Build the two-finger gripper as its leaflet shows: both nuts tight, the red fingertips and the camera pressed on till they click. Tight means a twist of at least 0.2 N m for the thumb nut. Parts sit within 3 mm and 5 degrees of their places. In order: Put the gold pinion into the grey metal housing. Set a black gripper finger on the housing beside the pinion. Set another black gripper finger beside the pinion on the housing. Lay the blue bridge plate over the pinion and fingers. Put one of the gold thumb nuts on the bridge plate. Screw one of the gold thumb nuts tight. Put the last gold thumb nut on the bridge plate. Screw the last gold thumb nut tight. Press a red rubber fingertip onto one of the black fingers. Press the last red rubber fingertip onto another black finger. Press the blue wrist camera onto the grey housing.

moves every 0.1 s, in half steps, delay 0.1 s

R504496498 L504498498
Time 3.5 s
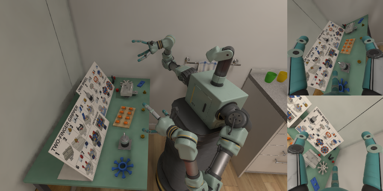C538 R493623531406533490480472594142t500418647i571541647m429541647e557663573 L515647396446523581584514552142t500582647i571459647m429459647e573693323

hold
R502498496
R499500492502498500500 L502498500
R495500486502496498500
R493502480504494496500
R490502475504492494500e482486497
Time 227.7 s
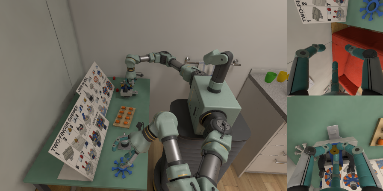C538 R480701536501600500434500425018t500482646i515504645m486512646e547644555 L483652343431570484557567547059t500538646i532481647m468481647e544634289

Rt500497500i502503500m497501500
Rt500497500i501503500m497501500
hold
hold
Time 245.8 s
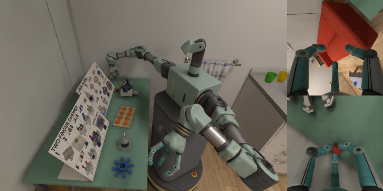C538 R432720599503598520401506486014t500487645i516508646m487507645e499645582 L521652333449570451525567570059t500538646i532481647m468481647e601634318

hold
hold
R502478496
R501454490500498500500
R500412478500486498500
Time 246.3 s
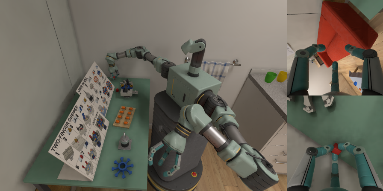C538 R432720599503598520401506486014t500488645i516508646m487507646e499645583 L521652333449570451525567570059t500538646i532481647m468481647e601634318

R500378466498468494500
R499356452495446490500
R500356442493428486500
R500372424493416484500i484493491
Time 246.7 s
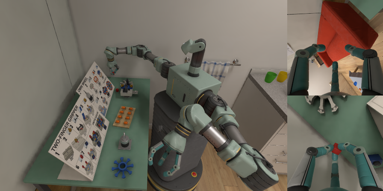C538 R432701594502598520405508469014t500488645i516508646m487507646e501643584 L521652333449570451525567570059t500538646i532481647m468481647e601634318

R499394410493410482500
R498424394493408484500
R498450386493408484500
R499470382493408486500
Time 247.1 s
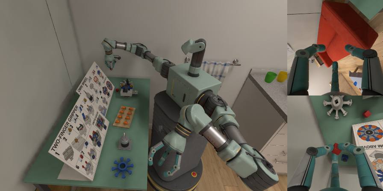C538 R431682579502599516436513424014t500488645i515508645m487507646e498641581 L521652333449570451525567570059t500538646i532481647m468481647e601634318

R499482382493408486500
R500488386491408489500e466484472
R500490388491408489500t500509495m516494492e464484469
R500488388491408491500e459480465
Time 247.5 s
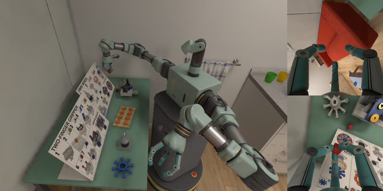C538 R431678560501599513482513403014t500488645i515508645m487507646e492639577 L521652333449570451525567570059t500538646i532481647m468481647e601634318

R500490388491408491500
R500490386491408493500
R500490386492408495500
R500490384494408494500i483494491
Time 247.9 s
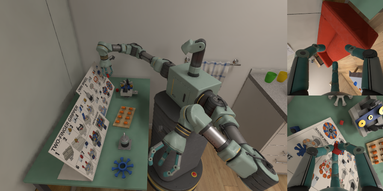C538 R430677537501600509546507411014t500488645i515508645m487507646e485636571 L521652333449570451525567570059t500538646i532481647m468481647e601634318

R499490382494408494500
R499490376494410496500
R499490370492410497500
R498488362492410499500
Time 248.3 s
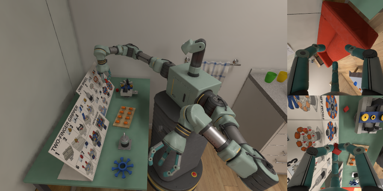C538 R430675515501600505587502451014t500488645i515509645m487508646e477633561 L521652333449570451525567570059t500538646i532481647m468481647e601634318

R498488360492412499500
R499488372494424500500
R500490394496442500500
R501492426496462500500
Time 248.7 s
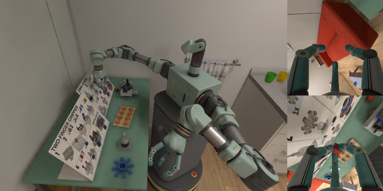C538 R429674490500600501600500503014t500488645i515509645m487508646e468630546 L521652333449570451525567570059t500538646i532481647m468481647e601634319

R501494454498478500500
R501496480498490500500
hold
Rt500508496m517494491
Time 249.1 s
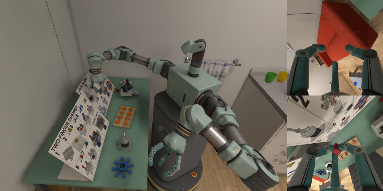C538 R429673479500600500598500522014t500488645i515509645m487508646e464629538 L521652333449570451525567570059t500538646i532481647m468481647e601634318

hold
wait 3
R502498502
R502498504
hold
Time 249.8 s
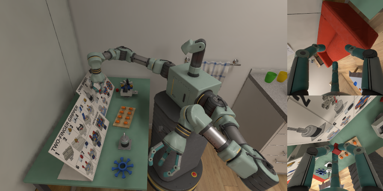C538 R429673479500600500598500522014t500488645i515509645m487508646e464629539 L521652333449570451525567570059t500538646i532481647m468481647e601634319

hold
hold
B500501499
B496505490
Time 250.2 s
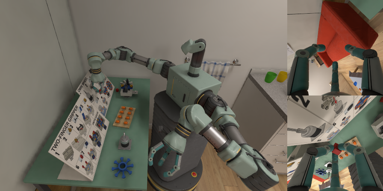C538 R429673480500600500598500522014t500488645i515509645m487508646e464629539 L521652333449570451525567570059t500538646i532481647m468481647e601634319

B489512473
Ri482493490m517495491 B481520455
B476527442
B474530436
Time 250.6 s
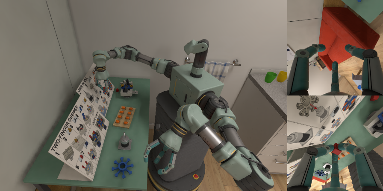C538 R435674488501600500599499515014t500488645i515509645m487508646e475629545 L517652336446571454530567568059t500538646i532481647m468481647e597634315

Rt500507497 B475529438
B479524448
B486516464
B494507483
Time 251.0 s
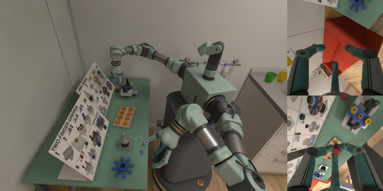C538 R459672508500600500600500497014t500488645i515509645m487508646e505629556 L512652342438570465541567562059t500538646i532481647m468481647e586634309

hold
hold
hold
hold
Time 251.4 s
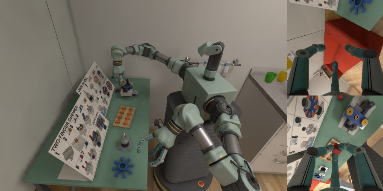C538 R459674510501600500600499495014t500488645i515509645m487508646e510629557 L509653344438571466543567561059t500538646i532481647m468481647e583634309

hold
hold
R500498500
hold
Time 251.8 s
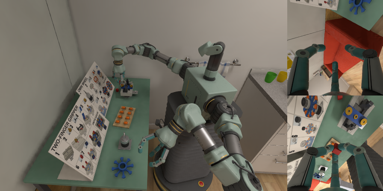C538 R460673510500600500600500495014t500488645i515509645m487508646e510629557 L511652344438570466542567561059t500538646i532481647m468481647e584634308

hold
hold
hold
R509498513496500502500
R518500533492500503500
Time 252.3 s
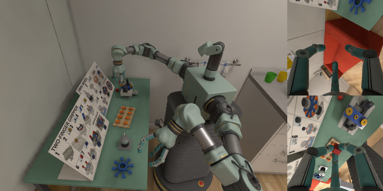C538 R460673510500600500600500495014t500488645i515509645m487508646e510629557 L510652344438570466543567561059t500538646i532481647m468481647e584634308

R535506568480500507500
R547514593471500512500
R547524595471500512500
R538530575478500508500
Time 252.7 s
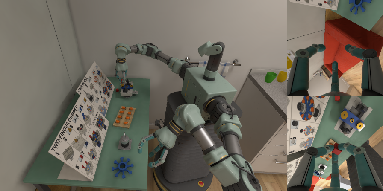C538 R464674519496599490600503495014t500488645i515509645m487508646e519634569 L510652343438571466543567561059t500538646i532481647m468481647e584634308

R521530541
R509526515
R504516500
R502506498
